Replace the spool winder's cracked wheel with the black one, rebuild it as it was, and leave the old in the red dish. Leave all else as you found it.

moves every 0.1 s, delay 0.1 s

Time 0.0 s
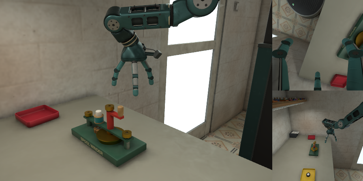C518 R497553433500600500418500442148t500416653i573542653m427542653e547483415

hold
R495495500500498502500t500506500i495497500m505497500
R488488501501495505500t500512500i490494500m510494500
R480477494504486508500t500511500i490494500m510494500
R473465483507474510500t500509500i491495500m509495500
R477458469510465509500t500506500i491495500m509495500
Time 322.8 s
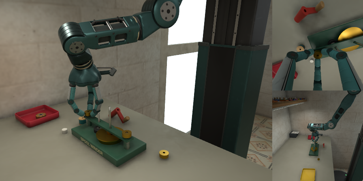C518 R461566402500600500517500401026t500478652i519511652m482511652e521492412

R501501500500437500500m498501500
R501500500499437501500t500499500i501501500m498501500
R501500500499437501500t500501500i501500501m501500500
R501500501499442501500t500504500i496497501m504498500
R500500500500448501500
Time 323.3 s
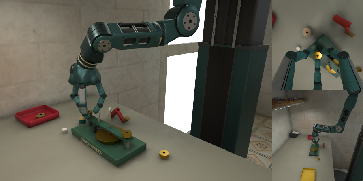C518 R461566402501600500595499470029t500478652i520511652m481511652e538498421

R499500500500455501500t500504500m504498500
R499501500500471501500t500499500i495497500m504497500
R500502501499491500500t500501499i497498498m502499499
R501502501500515500500t500504498i493496496m506496497
R500501500500534499500t500508497i489494494m510494494
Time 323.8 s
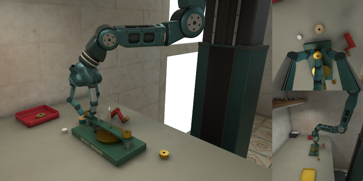C518 R461566402500600500600500504022t500480652i516509652m483510653e540498423

R500501500500546499500t500506498i493496496m508495496
R500501500500554500500
R500501499501560500500t500506498i491495496m509495496
R500500499501563500500t500507497m510494495
R499500499500564500500t500508497i490494495m511494495
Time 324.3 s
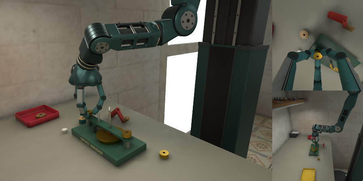C518 R461566402500600500561500421021t500481652i515509652m484509652e530496417

R499500499500564500500
R499500499500564500500
R499500499500563499500
R499500500500556499500
R499500500500534499500
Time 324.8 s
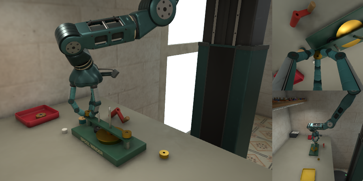C518 R461566402500600501453501412020t500482652i516509652m484509652e511488410

hold
hold
R499499500t500507497m509495496
R499498500499496500500t500503499i496498498m504498498
R499499500499476500500t500499500i501500500m500500499
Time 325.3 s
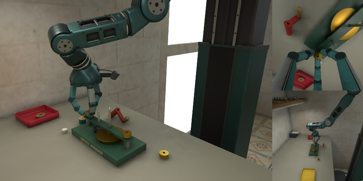C518 R461566402500600500453501412021t500481652i516509652m484509652e510487410

R499499499499453500500t500499500m499500500
R500499499499439500500t500498500i501500500m498501500
R502500500500437501500t500498499i501501499m497502500
R502500501500437501500t500497499i502501499m497502500
R501500501500437501500
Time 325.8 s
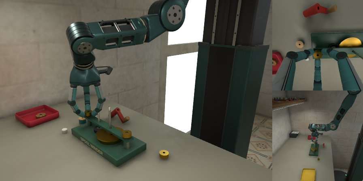C518 R461566402500600500544499410027t500478652i519511652m481511652e526495415

R500500501500437500500t500499500i502501500m498501500
R500501500500438500500t500501501i499499501m501499501
R500500500500443501500t500507501i497498501m503498501
R500500500499450501500t500508501
R500500500499460501500t500505500i495497500m505497500
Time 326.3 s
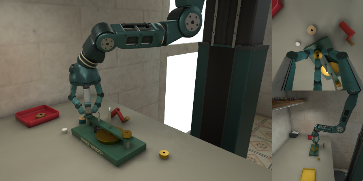C518 R461566402500600500600500499023t500482653i518511653m482510653e539498423

R500501501500476501500t500501499i499499499m503498499
R500502501500496500500t500503498i494496497m505497497
R501502500500520499500t500507497i491495495m509495495
R501502500500537499500
R501501500500547500500
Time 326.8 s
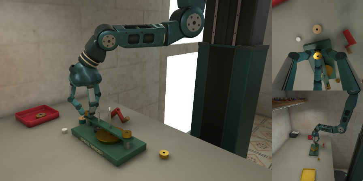C518 R461566402500600500599500487021t500482652i516509652m484509652e539498422

R501501499500555500500t500507497m509495496
R500501499501561500500t500508497i491495496m510494495
R500501499501564499500t500509496i490494495m511493494
R500501499501565499500
R499501499501564499500
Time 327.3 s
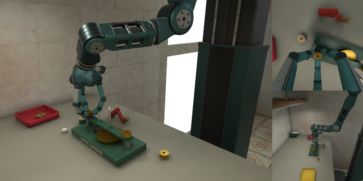C518 R461566402500600499539499408020t500483652i516509652m484509652e526494414

R499500499500564499500
R499500499500564500500
R499500499501553499500t500505498i494497497m506496497
R499499500501529499500t500501500i499500500m501500500
R499498500500499499500t500499500i501500500m499500500
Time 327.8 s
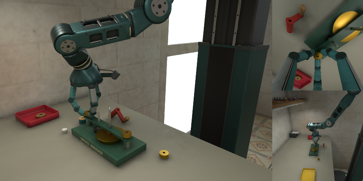C518 R461566402500600501450500413022t500482653i517510652m483510652e510487410

R499499499499468500500t500498500i501501500m499501500
R499499499499446500500t500498500i502501500m498501500
R500500500500438500500t500499499m497502500
R501500500500436500500t500498499i502501500
R501500500500437500500
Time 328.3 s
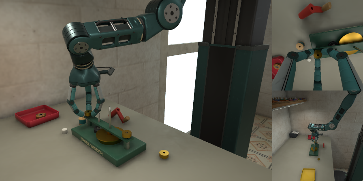C518 R461566402501600499532499405028t500479652i519511652m481511652e524494414

R501500501500437501500
R501500501500437501500t500498500
R501500501500440501500t500504500i496498500m504498500
R500500500500447501500
R500500501500453501500i496498500m504498500
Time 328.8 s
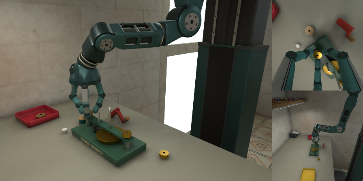C518 R461566402500600500598500482025t500480652i518510652m482510652e539498422

R499501501500466501500t500499500i496498500m504498500
R499502501500483500500t500501500i498499499m502499499
R499502500500506500500t500504498i494497497m506497497
R500501500500527500500t500508497i490494495m510494495
R500501500500541500500t500508496i489494494m511493494
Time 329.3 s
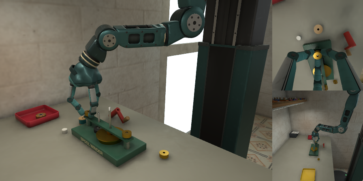C518 R461566402500600500600500496021t500481652i516509652m483510652e540498423

R500501500500551500500i490494495
R499501500500558500500t500507497
R499500500500562500500
R499500500500564500500
R499500500500564499500
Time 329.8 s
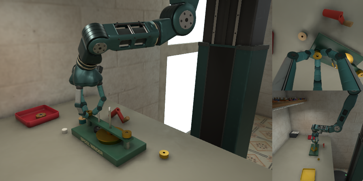C518 R461567402499600499550500414020t500481651i515509652m484509652e528495416

R499500500500564499500
R499500500500564499500
R499500500500562499500
R499500501500543499500
R500499501500520499500
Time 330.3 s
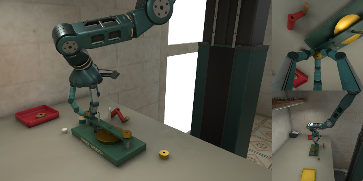C518 R461567402500600500453500412020t500481651i516509652m484509652e510487410

hold
hold
Rt500506498i491495496m508495496
R500499501499496500500t500503499i496498498m503498498
R500499500499475500500t500499500i501500500m499500500
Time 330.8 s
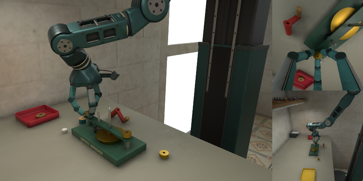C518 R461566402500600501453501412021t500481652i517510652m484509652e510487410

R500499500499452500500
R500499500499439500500t500498500i501501500m498501500
R500500500500437500500t500498499i501501499m498501500
R500500500500437500500m497501500
R501500500500437500500t500499500
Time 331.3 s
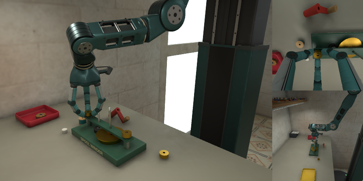C518 R461566402501600500554500416027t500478651i519511652m481511652e526494415

R501500501499437501500
R501501501499438501500i499499501m501499501
R501500501500444501500t500503501i497498501m503498501
R500500500500450501500
R499500500500459501500t500504501i496497500m505497500
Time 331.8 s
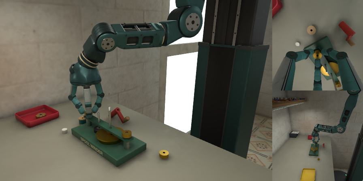C518 R461566402500600500600500499024t500480653i517510653m483510653e539498423

R499502500500476501500t500501500i498499499m502499499
R500502500500497500500t500504498i494496497m506497497
R501502501500520499500t500506496i490494494m510494494
R500501500500536499500t500505497i491495495m509495495
R500501500500547500500
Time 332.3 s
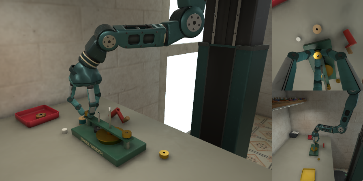C518 R461566402501600500599499487021t500481652i516509652m484509652e539498422

R500501500500555500500t500506498i491495496m509495496
R500500500500561500500t500507497i490494495m510494495
R500500500500564500500m511494495
R500500499500564500500
R500500499500563500500
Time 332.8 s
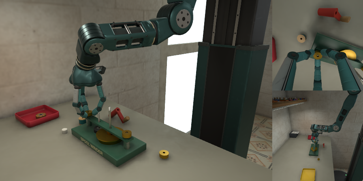C518 R461567402500600499538500407020t500482652i516509652m484509652e526494414

R500500499500563499500
R499500499500564499500
R499499500500553499500t500504498i494497497m506497497
R499498500500529499500t500501500i499500500m501500500
R499498499500498500500t500499500i501500500m499500500
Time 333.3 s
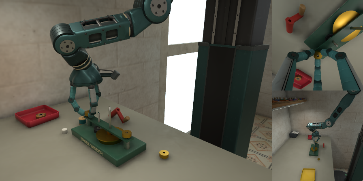C518 R461566402500600500450500414021t500481652i517510652m484509652e510487410

R499499499499467500500t500498500i501501500m499501500
R500500499499446500500t500498500i501501500m498501500
R501500500500437500500t500498500i502501500m497502500
R501500500500436501500
R501500501500437501500
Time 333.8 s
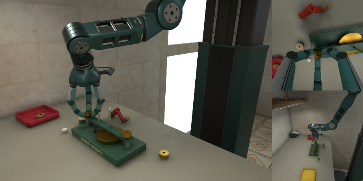C518 R461566402500600499543499410028t500478652i519511653m481511652e524494414

R501500501500437500500t500499500i501501500m498501500
R501500501500437500500t500499500
R501500501500440501500t500504500i496497500m504498500
R500500500500447501500m504498500
R500500500500453501500
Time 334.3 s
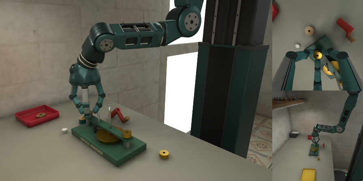C518 R461566402501600500598499482024t500480652i517510653m482510652e539498422

R499501500499466501500t500504500m504498500
R499502501499483501500t500501500i498499499m502499500
R500502500500506500500t500503499i494497497m504497498
R501502500500527499500t500505497i490494495m509495495
R501501500500541499500i491495496
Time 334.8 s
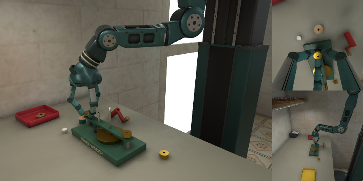C518 R461566402500600500600500496021t500482652i516509652m484509652e540498423

R500501500500551500500t500506497i491495496
R500501499501559500500t500507497i490495495m510495495
R500500499501563500500i489494495m511494495
R500500499501564500500t500507497
R499500499501564499500
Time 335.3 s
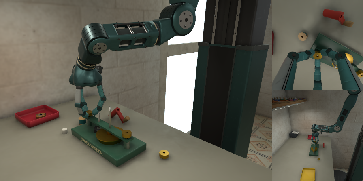C518 R461567402500600499550500414020t500482652i516509652m484509652e528495416

R499500499500564499500
R499500499500564499500
R499500500500562499500
R499499500501544499500
R499499500501520499500
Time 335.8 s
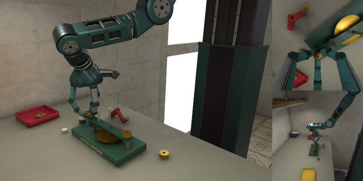C518 R461567402500600500451500413020t500482652i516509652m484509652e511487410

hold
hold
R499499500t500504498i493496497m506496497
R499498500500497500500t500501500i499499500m501499500
R499499500500476500500t500499500i501500500m499500500
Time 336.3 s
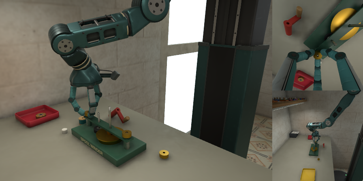C518 R461566402500600500453500412022t500481652i517510653m483510653e510487410

R499499499499453500500t500499500i501501500m499501500
R500499499500439500500t500498499i501501499m498501499
R501500500500437501500t500498499i502501499m497502500
R502500501500437501500t500497499i502501499
R501500501500437500500t500498500
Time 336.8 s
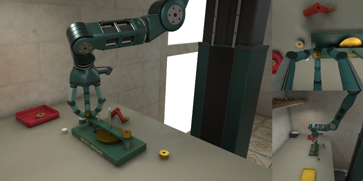C518 R461566402500600499544499410028t500478651i519511652m481511652e526495415

R501501501500436500500i502501500m498501500
R500501501500438501500t500500501i498499500m502499500
R500500500500444501500t500506501i497498500m504498500
R500500500500451501500t500509501
R500500501500459501500t500504500i497498500m504498500
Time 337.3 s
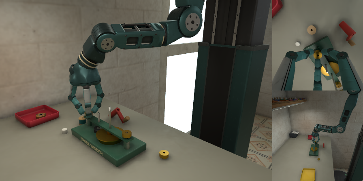C518 R461566402500600500600500491023t500481653i518510652m483510652e539498423

R500501501499476501500i500500501m501500500
R500502501500496500500t500503498i495497498m505497498
R500502500500520499500t500507497i491495496m509495496
R500501500500537499500t500509496i489494494m512493494
R500501500500548500500
